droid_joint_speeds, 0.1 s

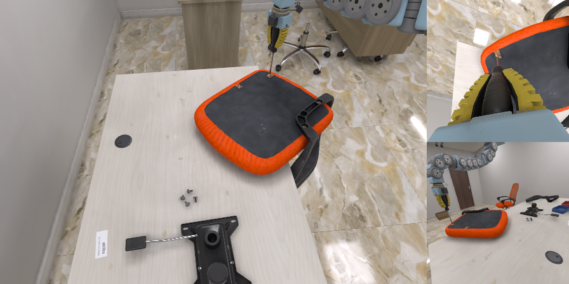R joints 17 23 -8 6 -6 -31 -105, 797 -67 239, 0 0 -100, -98 -22 0, 18. Torso joints 426. Base. Camera -20 592 854, 57 -25 -78, -43 -90 -2

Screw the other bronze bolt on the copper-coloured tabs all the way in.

[-0.32, -0.04, 0.22, 0.07, 0.12, -0.05, 2.00, 0.95, -0.001, 0.000, 0.000, 0.00]
